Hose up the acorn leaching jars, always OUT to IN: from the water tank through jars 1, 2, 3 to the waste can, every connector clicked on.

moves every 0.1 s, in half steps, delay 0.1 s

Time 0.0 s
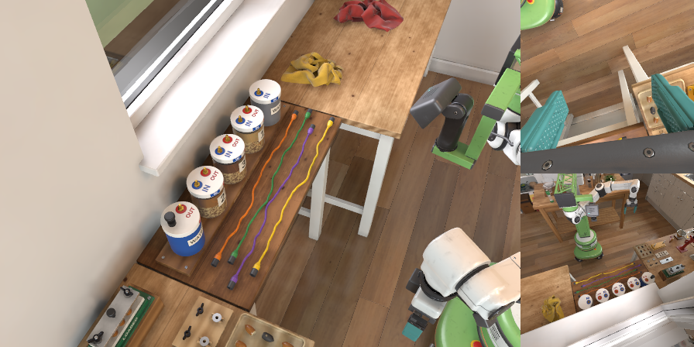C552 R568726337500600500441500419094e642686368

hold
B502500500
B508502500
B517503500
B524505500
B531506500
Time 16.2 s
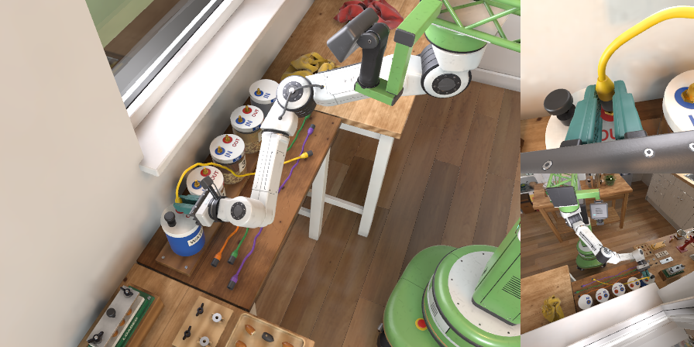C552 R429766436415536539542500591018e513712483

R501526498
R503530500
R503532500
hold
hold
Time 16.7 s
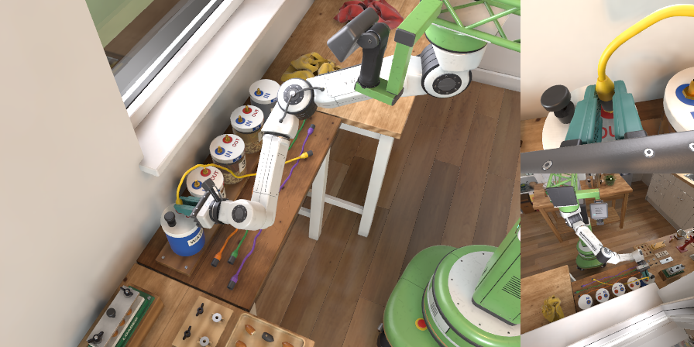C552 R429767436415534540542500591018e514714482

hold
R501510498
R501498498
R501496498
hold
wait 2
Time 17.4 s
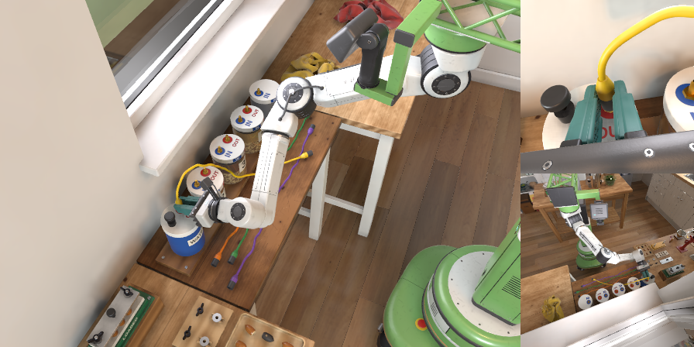C552 R429767436416537539542500591018e514713483

R500498500
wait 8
R500498500500500500510
R500498500500500500509
hold
hold
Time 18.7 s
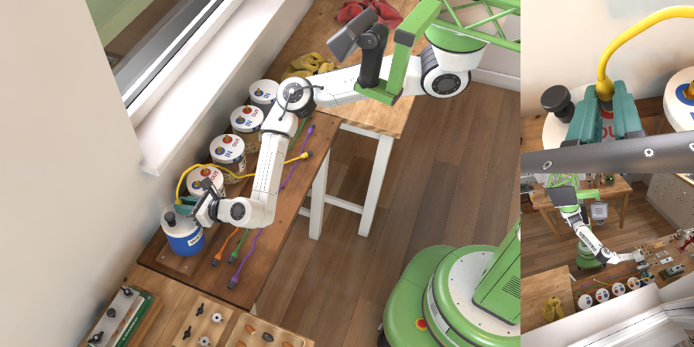C552 R429767436416537539542500591018e514713483

hold
hold
R511498496
R532488490
R553482493498496499500
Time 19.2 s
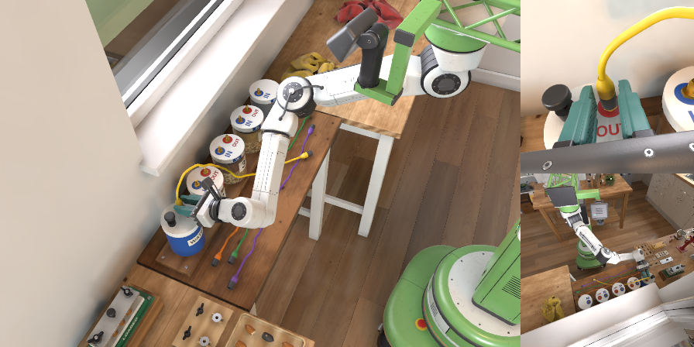C552 R430766435416537539542500591027e514713483

R577482505498490496500
R589492526496482489500
R590502543494472482500e517474615
R584510556492466475500e529464630
R580518560493464471500e539458630
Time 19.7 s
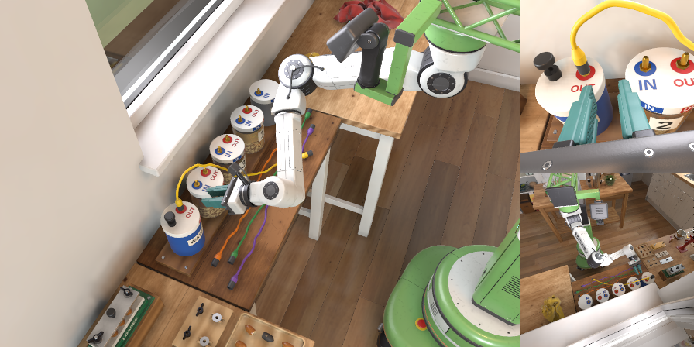C552 R451764440415546523526500596027e516709501

R576522562495466466500e546456621
R573522562497466463500e551450609
R566522559500468460500e550442593
R557524554501472456500
R552522547503476453500
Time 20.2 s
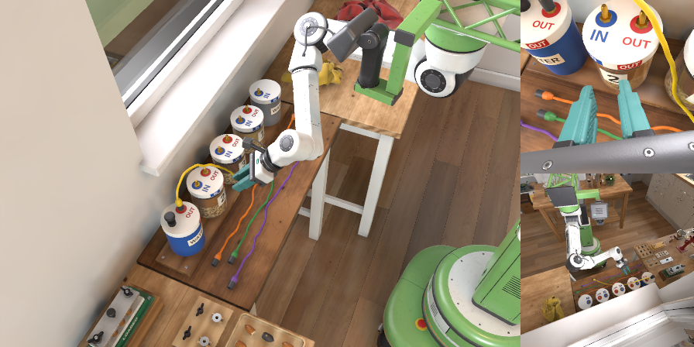C552 R470770455430572498496500600027e528697531

R550518546506478453500
R550516546508478454500
R551518549509478455500
R550518553509478458500e511436499
R551518557511476459500e517468511
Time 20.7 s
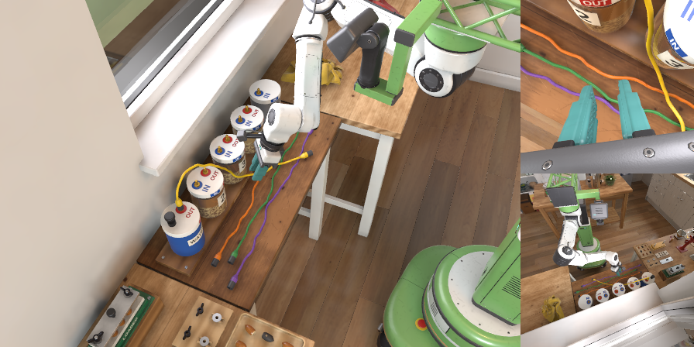C552 R483775468466594492476499597027e533675537

R556520561513474461500e515484513
R561522568514474465500e517496517
R567526578516478466500e518500518
R575532591517488465500e522508524
R578536596517494465500e525522529
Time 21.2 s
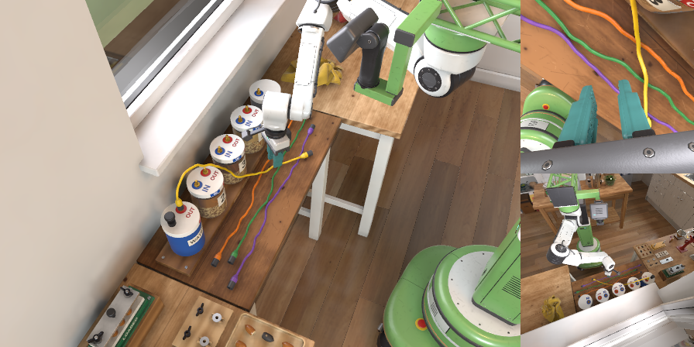C552 R499781486500600500456500590027e538670542

R578540596517498465500e520526525
R572544591519500466500
R567548578519500469500e510548516
R553546561514500475500e514560520
R535542536507500485500e519560521
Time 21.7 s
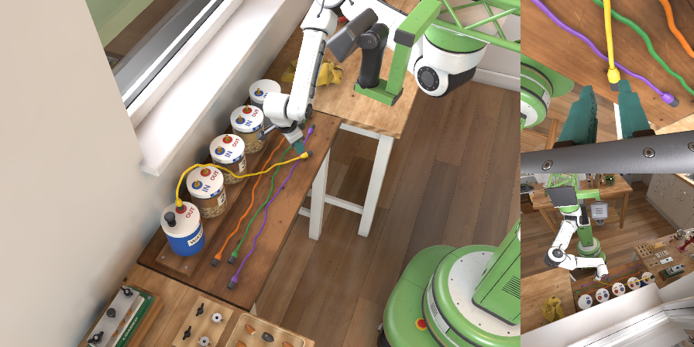C552 R519793509530594515455500589027e543678548

R518532516e515550516
Re509528508
R502504501
hold
hold
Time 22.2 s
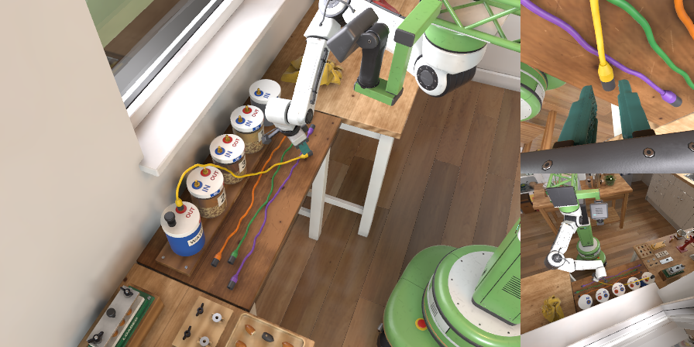C552 R522798512534593517455500589027e547688551

R504500493506500502500
R508502488512500505500
R510512495516500509500e492520494
R509522505519500511500e504544501
R511532512516500509500e510546506
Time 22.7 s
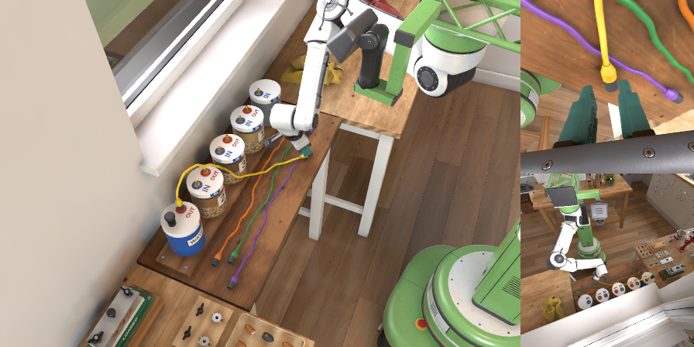C552 R524800511530592525455490589027e545690550

R511536512e516544509
R509534511e521544510
R506522508e519534508
R505512504e512520505
hold
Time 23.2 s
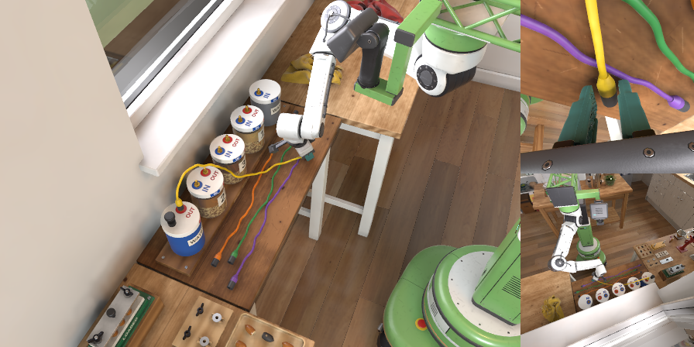C552 R526808513527591530455485588027e549701552

hold
R500500500500500500473
hold
hold
hold
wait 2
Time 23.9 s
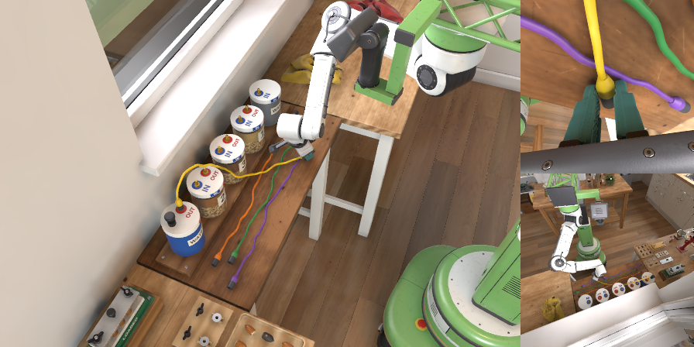C552 R526808514527591530455484588018e550702552

hold
hold
R500476500500502500500
R498450499500506500500
R495428496500520500500
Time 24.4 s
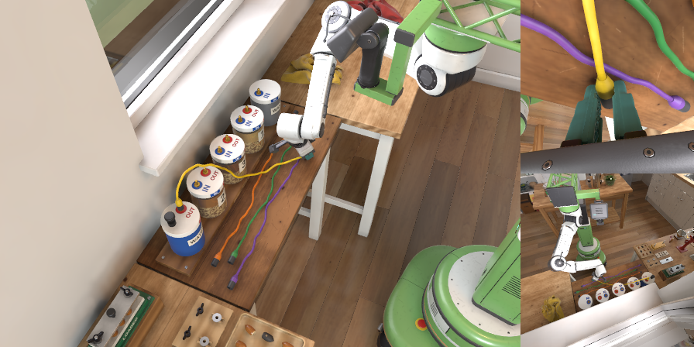C552 R526806514527591530456484588018e550701552

R492420491500536500500
R482418490500546500500
R471422491502550501500
R461430493498546511500e515460513
R456442496496538526500
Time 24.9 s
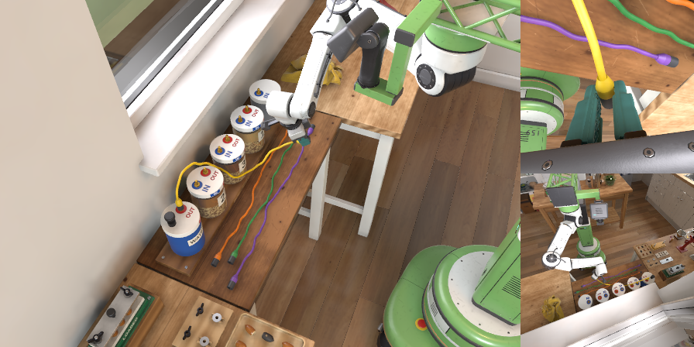C552 R522786512534592520486484598018e553690555

R456454499496530539500
R457464500498524546500
R456468502501522548500
R455468504504522548500
R454468505505520546500
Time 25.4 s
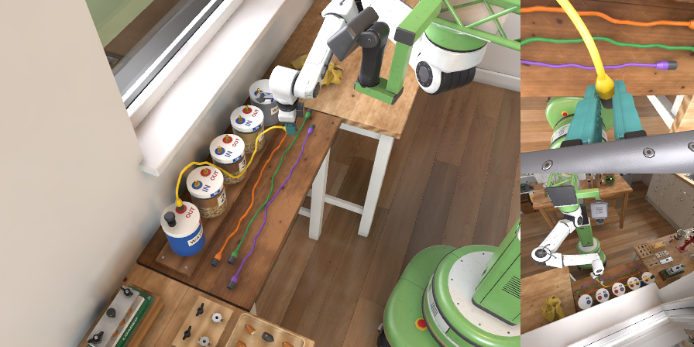C552 R510774512506599512519487597018e564684561

R454470508508520546500
R453472509511518546500
R450472510512514547500e510524503
R448470511514508549500
R447470513515502550500
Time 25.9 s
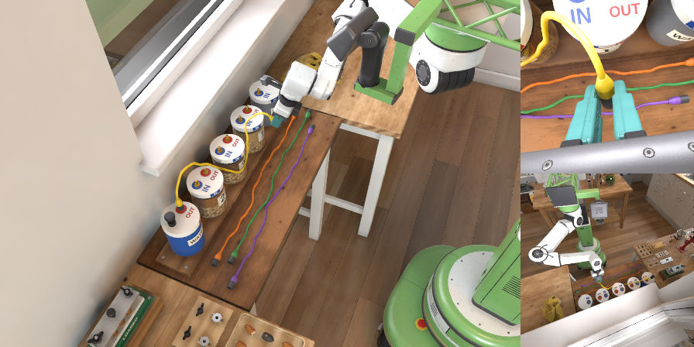C552 R498766514468592522539492592018e570689564

R444470513517498548500
R444472513517498548500
R446474514517498548500
R446478514517498548500
R443482514514498546500
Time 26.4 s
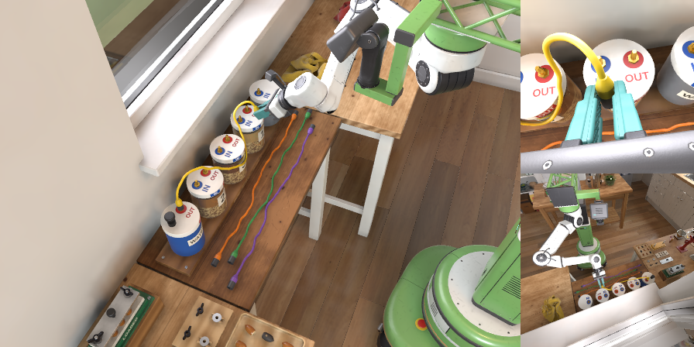C552 R483759517433566534542497591018e572700564

R443490514513498540500
R450502515508498525500
R461512514504500511500
R479510509
R493504502
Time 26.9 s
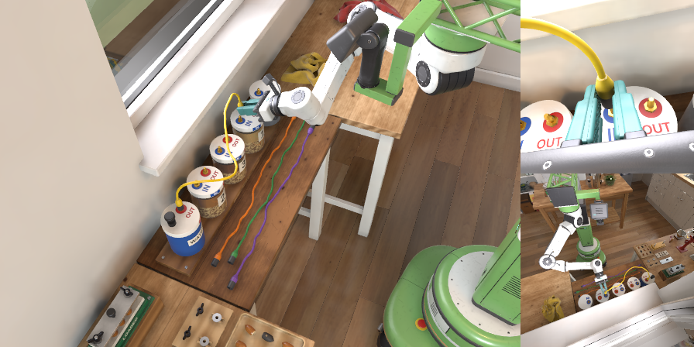C552 R470758522417541538542500591018e570710561

hold
hold
hold
hold
hold
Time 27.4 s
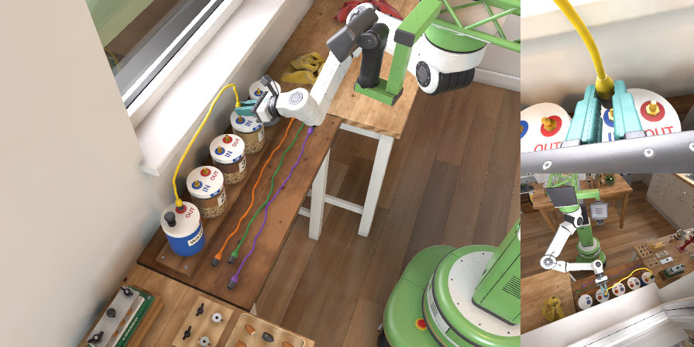C552 R469759522417541538542500591018e570710561

hold
R502506501502500501500
R502514501502500504500
R502518501
R500518500
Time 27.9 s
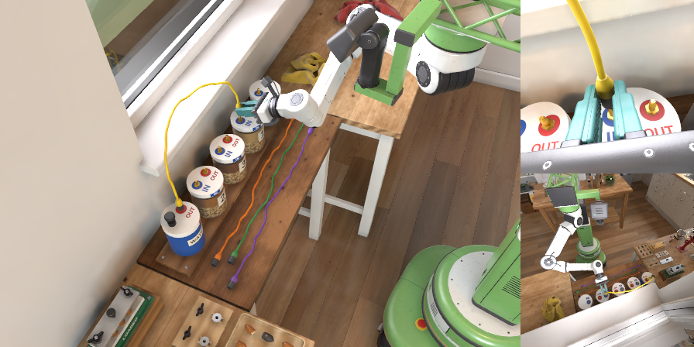C552 R469760522417540539542500591018e570712561

R500516500
R500516500
R500516500
R500518500
R500520500
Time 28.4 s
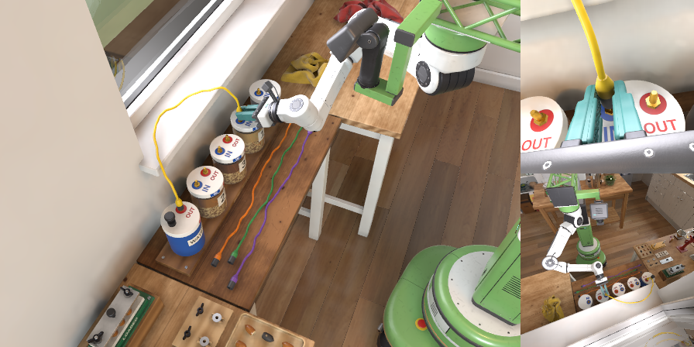C552 R469765522416539539542500591018e570715560

R500522500
R500522500
R500526500
R500528500
R500526500
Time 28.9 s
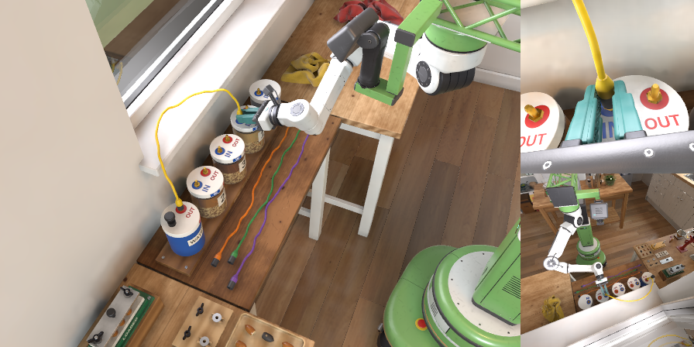C552 R469767522416537539542500591018e570717559

hold
hold
hold
hold
R502510501
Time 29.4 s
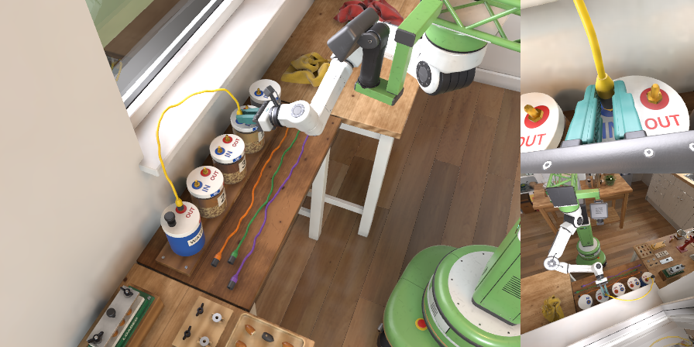C552 R469767522415536539542500591017e571718559

R500498500
R500494500
hold
hold
hold
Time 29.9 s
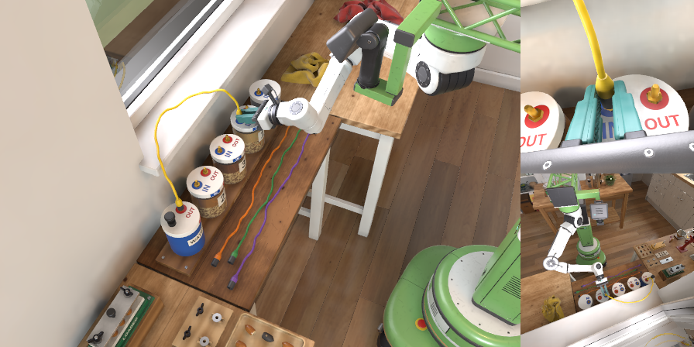C552 R469767522417540539542500591017e570716559

hold
R500498500500500500500
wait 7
R500500500500500500510
hold
hold
hold
R504498498
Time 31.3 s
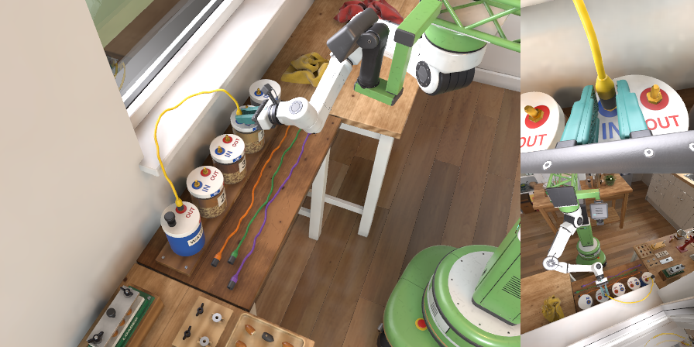C552 R469767522417540538542500591027e570716559

R522488487502500501500
R540480471500500500500
R549482442493500489500
R545490417488500477500
R531502405486500464500
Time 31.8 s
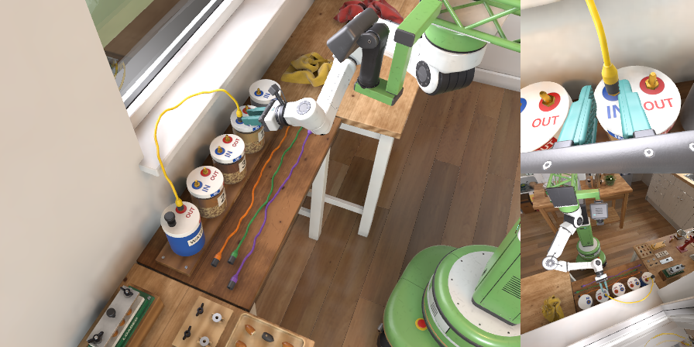C552 R476764516418543538542500591027e571716560

R521512408482500456500
R513516408479500453500
R509518410479500453500
R506520410479500453500
R506520410479502453500
